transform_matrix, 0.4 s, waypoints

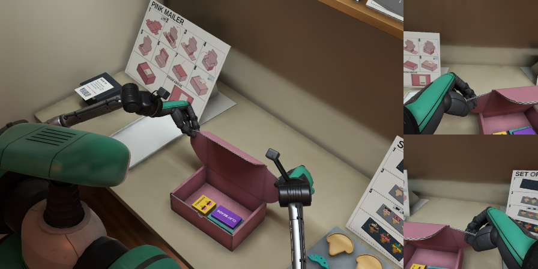R 603 -152 188, 11 61 -78, 99 -17 1, 0, tips 15 39 124, 21 52 125, 4 55 125, -13 51 123, -28 51 110. L 597 149 186, 11 -61 -78, -98 -18 0, 0, tips 15 -39 124, 21 -52 126, 4 -54 125, -13 -50 122, -27 -50 109. Base. Camera -252 -645 1250, 55 49 -68, 67 -74 0
right matrix: 0.128 0.986 0.107 0.603 0.774 -0.167 0.610 -0.152 0.620 0.005 -0.785 0.188; gripper: 0.000; thumb: 0.015 0.039 0.124; index: 0.021 0.052 0.125; middle: 0.004 0.055 0.125; ring: -0.013 0.051 0.123; little: -0.028 0.051 0.110
left matrix: 0.143 -0.983 0.114 0.597 -0.769 -0.183 -0.613 0.149 0.624 0.000 -0.782 0.186; gripper: 0.000; thumb: 0.015 -0.039 0.124; index: 0.021 -0.052 0.126; middle: 0.004 -0.054 0.125; ring: -0.013 -0.050 0.122; little: -0.027 -0.050 0.109
base: 0.000 0.000 0.000

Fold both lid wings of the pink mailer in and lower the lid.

right matrix: 0.310 0.919 0.242 0.581 0.721 -0.394 0.571 -0.146 0.620 -0.002 -0.785 0.187; thumb: 0.016 0.049 0.120; index: 0.021 0.048 0.123; middle: 0.004 0.052 0.123; ring: -0.012 0.047 0.121
left matrix: 0.316 -0.915 0.251 0.577 -0.717 -0.403 -0.569 0.142 0.622 -0.001 -0.783 0.186; thumb: 0.016 -0.050 0.120; index: 0.021 -0.046 0.123; middle: 0.004 -0.052 0.125; ring: -0.012 -0.048 0.121
